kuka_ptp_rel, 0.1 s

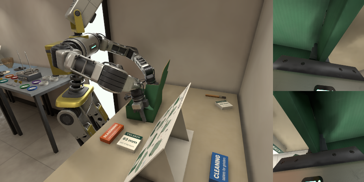R joints 82 36 -117 113 54 -67 106, 392 -143 19, 24 -6 -97, 28 96 0, 9. L joints 63 30 -89 96 53 -71 55, 463 86 20, 25 -7 -97, 27 96 0, 9. Torso joints 427. Base. Camera 420 -877 548, -8 90 -43, 100 7 -4

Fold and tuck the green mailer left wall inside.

R: PTP_REL {A1 -0.03, A2 -0.05, A3 0.00, A4 -0.06, A5 0.02, A6 0.01, A7 -0.03}
R: GRIP(30.1)
L: PTP_REL {A1 0.00, A2 0.00, A3 0.02, A4 -0.07, A5 0.11, A6 0.01, A7 -0.09}
L: GRIP(30.3)
